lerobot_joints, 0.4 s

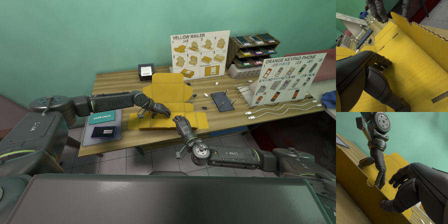R joints 28 45 -87 129 -46 -61 87, 385 -37 73, 57 24 -79, 72 31 62, 38, tips 12 15 105, 17 66 105, 3 66 105, -10 66 102, -23 68 91. L joints 66 36 -98 90 97 -36 -44, 467 50 13, 1 -3 -100, -8 100 -3, 81, tips 13 10 103, 18 -89 104, 4 -90 105, -10 -90 102, -23 -87 86. Torso joints 751. Base. Head 1 57. Camera 120 2 608, 54 1 -84, 1 -100 0
{"right_j1.pos": 27.5, "right_j2.pos": 45.4, "right_j3.pos": -87.2, "right_j4.pos": 128.8, "right_j5.pos": -46.2, "right_j6.pos": -61.5, "right_j7.pos": 87.2, "right_grip.pos": 48, "right_thumb_x.pos": 12.2, "right_thumb_y.pos": 14.9, "right_thumb_z.pos": 104.7, "right_index_x.pos": 17.2, "right_index_y.pos": 65.9, "right_index_z.pos": 104.8, "right_middle_x.pos": 3.4, "right_middle_y.pos": 65.6, "right_middle_z.pos": 105.4, "right_ring_x.pos": -10.4, "right_ring_y.pos": 66.4, "right_ring_z.pos": 102.3, "right_little_x.pos": -23.3, "right_little_y.pos": 68.0, "right_little_z.pos": 91.5, "left_j1.pos": 66.3, "left_j2.pos": 36.3, "left_j3.pos": -98.0, "left_j4.pos": 90.4, "left_j5.pos": 96.8, "left_j6.pos": -36.1, "left_j7.pos": -43.6, "left_grip.pos": 100, "left_thumb_x.pos": 12.7, "left_thumb_y.pos": 10.4, "left_thumb_z.pos": 102.8, "left_index_x.pos": 18.0, "left_index_y.pos": -88.8, "left_index_z.pos": 104.4, "left_middle_x.pos": 3.5, "left_middle_y.pos": -90.1, "left_middle_z.pos": 105.0, "left_ring_x.pos": -10.3, "left_ring_y.pos": -90.2, "left_ring_z.pos": 102.3, "left_little_x.pos": -23.5, "left_little_y.pos": -87.1, "left_little_z.pos": 86.2, "t1.pos": 750.6, "forward.pos": 0.0, "left.pos": 0.0, "turn_left.pos": 0.0, "pan.pos": 0.8, "tilt.pos": 57.1}

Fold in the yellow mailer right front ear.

{"right_j1.pos": 26.4, "right_j2.pos": 65.0, "right_j3.pos": -87.9, "right_j4.pos": 131.3, "right_j5.pos": -58.8, "right_j6.pos": -44.4, "right_j7.pos": 103.9, "right_grip.pos": 50, "right_thumb_x.pos": 12.2, "right_thumb_y.pos": 12.7, "right_thumb_z.pos": 104.6, "right_index_x.pos": 17.1, "right_index_y.pos": 66.0, "right_index_z.pos": 104.8, "right_middle_x.pos": 3.5, "right_middle_y.pos": 65.7, "right_middle_z.pos": 105.4, "right_ring_x.pos": -10.4, "right_ring_y.pos": 66.3, "right_ring_z.pos": 102.2, "right_little_x.pos": -23.2, "right_little_y.pos": 67.9, "right_little_z.pos": 91.5, "left_j1.pos": 65.7, "left_j2.pos": 35.5, "left_j3.pos": -98.4, "left_j4.pos": 89.2, "left_j5.pos": 96.7, "left_j6.pos": -36.1, "left_j7.pos": -43.8, "left_grip.pos": 100, "left_thumb_x.pos": 14.5, "left_thumb_y.pos": 6.5, "left_thumb_z.pos": 103.3, "left_index_x.pos": 17.9, "left_index_y.pos": -88.8, "left_index_z.pos": 104.5, "left_middle_x.pos": 2.5, "left_middle_y.pos": -91.2, "left_middle_z.pos": 106.0, "left_ring_x.pos": -10.3, "left_ring_y.pos": -90.3, "left_ring_z.pos": 102.3, "left_little_x.pos": -23.6, "left_little_y.pos": -88.2, "left_little_z.pos": 85.5, "t1.pos": 750.4, "forward.pos": 0.0, "left.pos": 0.0, "turn_left.pos": 0.0, "pan.pos": 0.7, "tilt.pos": 57.1}
